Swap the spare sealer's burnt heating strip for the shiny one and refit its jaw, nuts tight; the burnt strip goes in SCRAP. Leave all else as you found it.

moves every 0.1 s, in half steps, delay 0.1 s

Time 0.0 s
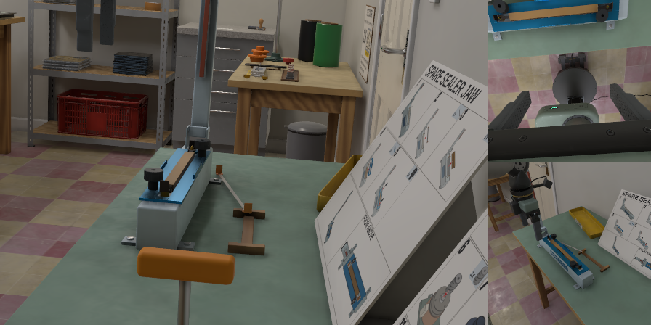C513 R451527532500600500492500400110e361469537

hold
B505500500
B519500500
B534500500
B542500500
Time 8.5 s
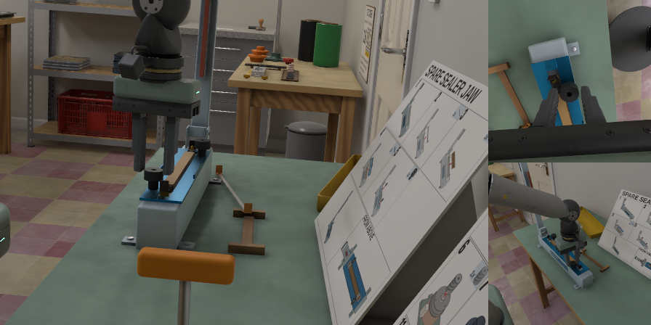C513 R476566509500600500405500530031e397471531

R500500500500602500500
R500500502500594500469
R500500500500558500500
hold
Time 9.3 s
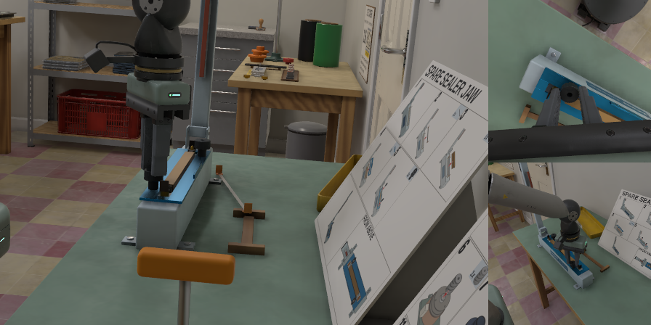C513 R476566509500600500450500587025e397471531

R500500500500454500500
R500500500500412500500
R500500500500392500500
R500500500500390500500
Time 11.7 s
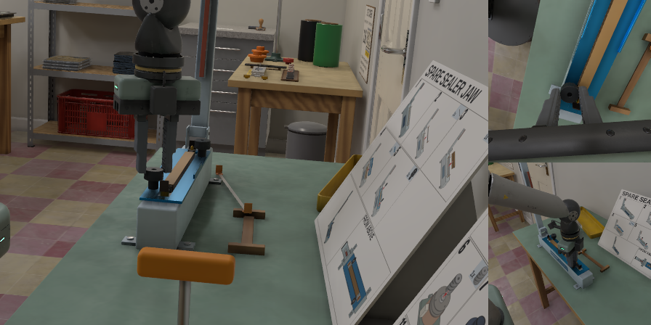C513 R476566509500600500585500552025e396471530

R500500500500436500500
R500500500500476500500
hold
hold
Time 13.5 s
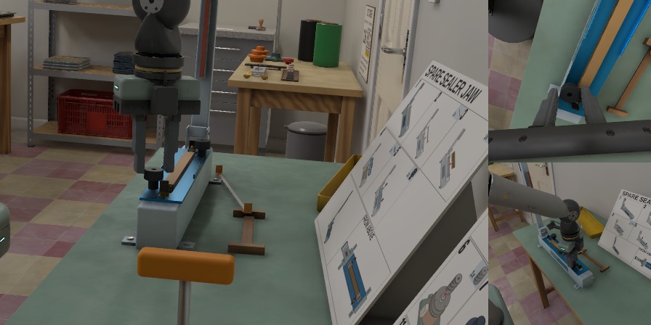C513 R476566509500600500598500518031e396471530

R500500500500610500500
R500500500500612500500
R500500500500610500500
R500500500500610500500
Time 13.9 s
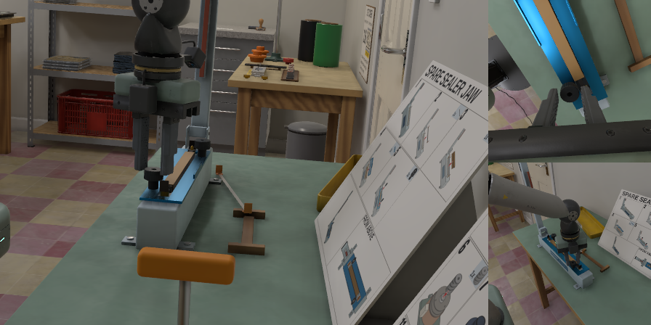C513 R476566509500600500585500447031e396470530

R500500500500610500500
R500500500500610500500
R500500498500610500500
R500500500500610500500
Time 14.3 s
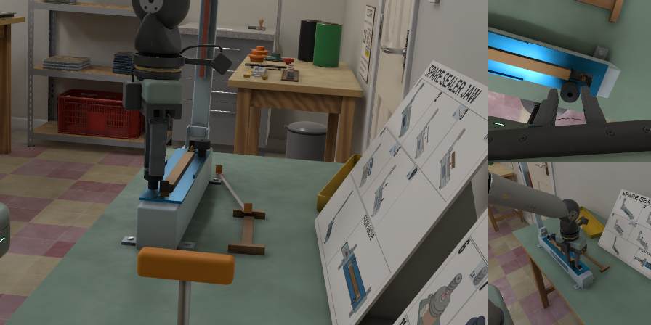C513 R476566509500600500508500400031e396470531

R500500502500612500500
R500500500500612500500
R500500500502610500500
R500500500502610498500
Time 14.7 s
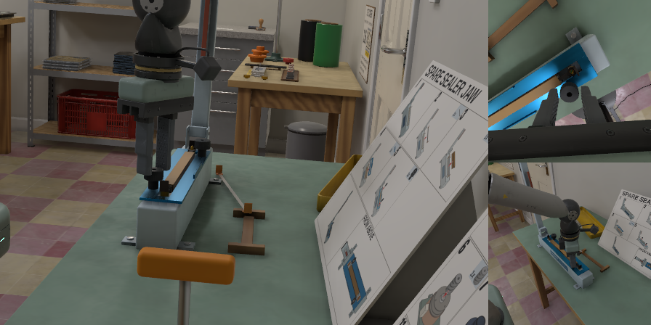C513 R476566509500600500431500428031e397471531

R500500500500610500500
R500500500500610500500
R500502498500610500500
R498500500500610500500
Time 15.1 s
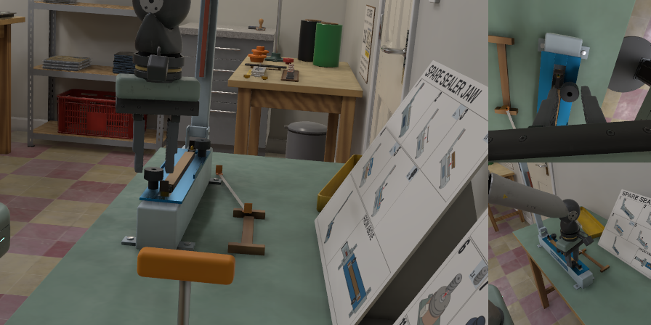C513 R476566509500600500400500493031e397471531

R500500502500610500500
R500500500500610500500
R500500500500602500469
R500500500500564500500
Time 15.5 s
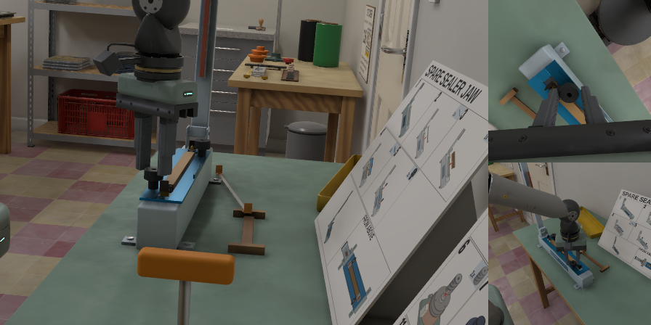C513 R476566509500600500428500569031e397471532

hold
R500500500500504500500
R500500500500492500500
R500500500500452500500
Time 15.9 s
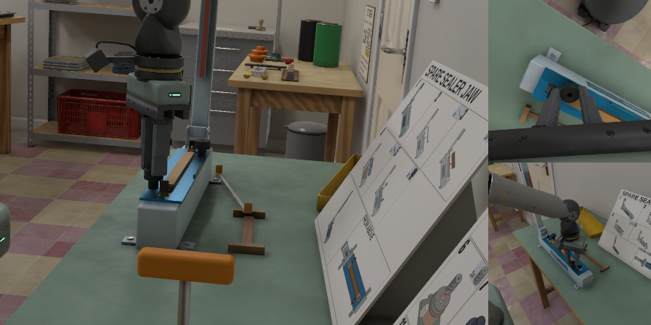C513 R476566509500600500451500587026e397471532

R500500500500412500500
R500500500500394500500
R500500500500390500500
R498500500500390500500
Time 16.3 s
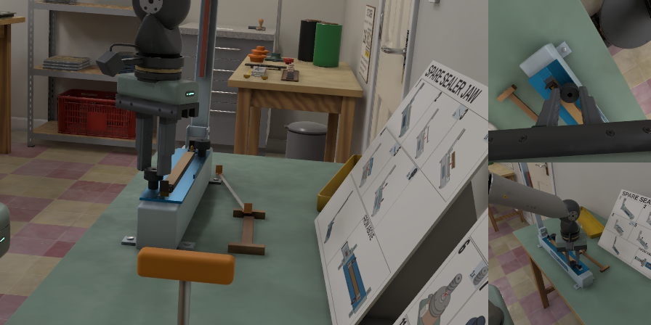C513 R476566509500600500408500538026e397471531

R498500500500390500500
R498500500500390500500
R498500500500390500500
R498500500500390500500
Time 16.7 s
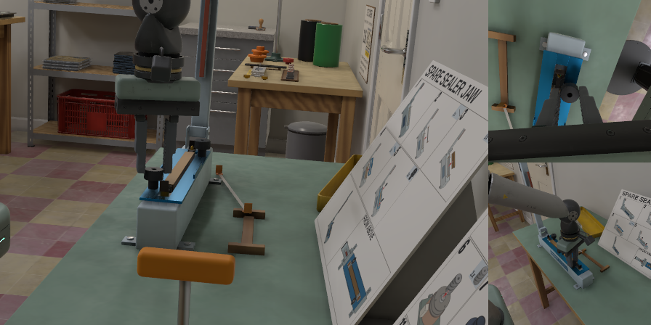C513 R476566509500600500410500457026e397471531

R498500500500388500500
R498500500500388500500
R498500500500390500500
R498500500500390500500
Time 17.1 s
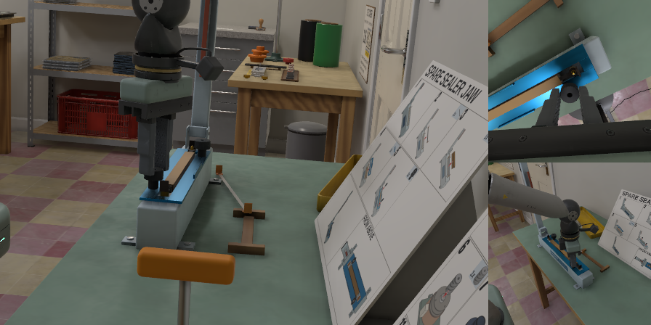C513 R477566509500600500472500404026e396470531

R498500500498390500500
R498500500498390500500
R498500500498390500500
R498500500498390500500
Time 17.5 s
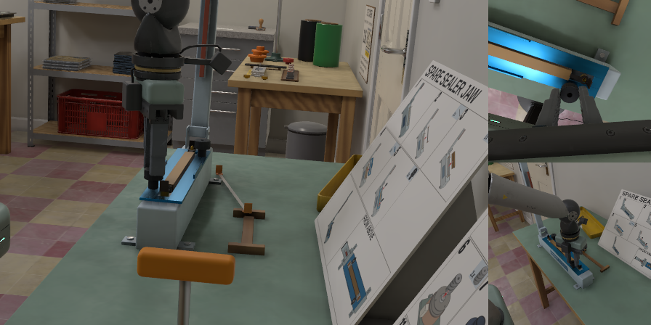C513 R477566509501600500543500410026e396470530

R498500500498390500500
R498500500498390500500
R498500500498388500500
R498500500500390500500
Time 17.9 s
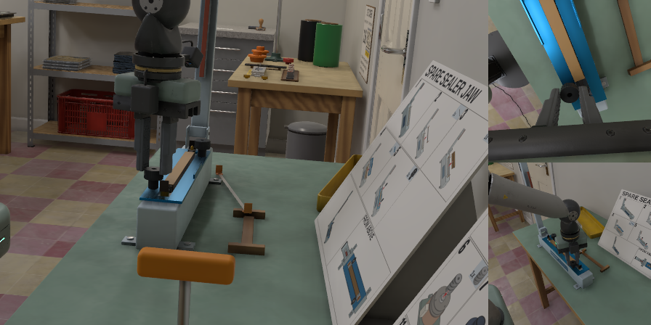C513 R476566509500600500598500482026e396470530

R498500500500390500500
R500500500500390500500
R500500500500396500500
R500500500500436500500
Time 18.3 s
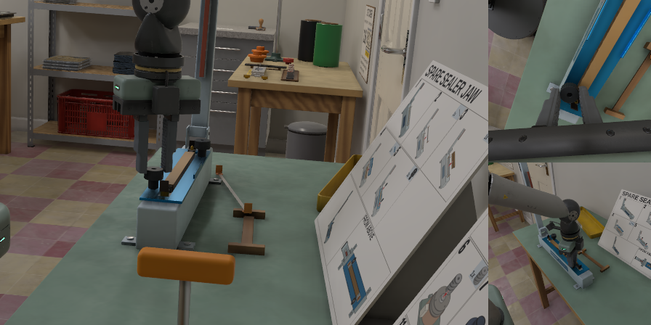C513 R476566509500600500585500553026e396471530

R500500500500478500500
hold
hold
R500500500500500500510
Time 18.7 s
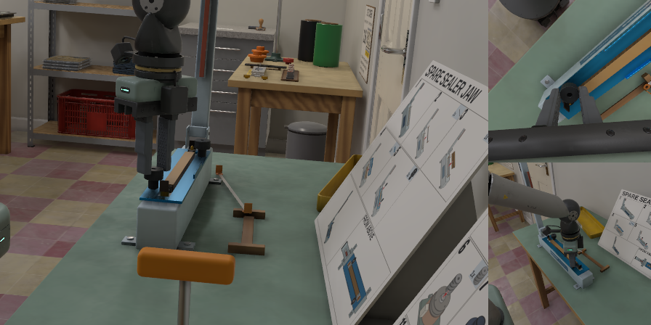C513 R476566509500600500567500575026e396471530

R500500500500500500505
hold
hold
R500500500500508500500
